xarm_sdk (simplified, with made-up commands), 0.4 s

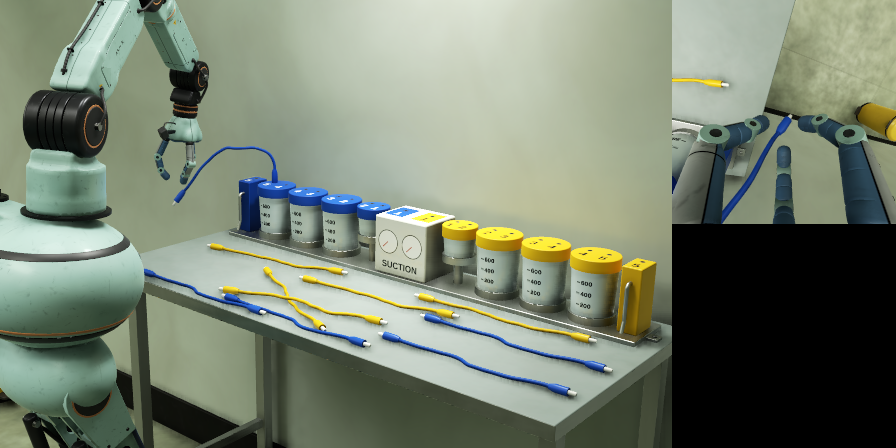R 469 275 164, -11 9 -99, 20 98 7, 39, tips 0 -28 147, 24 13 147, -23 13 147. Base. Camera -974 -1519 676, 72 64 -27, 66 -75 0
arm.set_servo_cartesian([468.8, 274.9, 163.8, 176.1, -7.4, 169.0])
arm.set_gripper_position(231)
arm.move_thumb(0.0, -27.8, 147.0)
arm.move_index(23.5, 13.3, 146.6)
arm.move_middle(-23.5, 13.4, 146.7)
base.move(0.0, 0.0, 0.0)

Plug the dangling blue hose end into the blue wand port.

arm.set_servo_cartesian([480.8, 282.0, 118.8, 174.8, -8.3, 165.9])
arm.set_gripper_position(230)
arm.move_thumb(0.0, -27.7, 147.1)
arm.move_index(23.6, 13.4, 146.9)
arm.move_middle(-23.4, 13.3, 146.7)
base.move(-0.1, -0.1, 0.0)
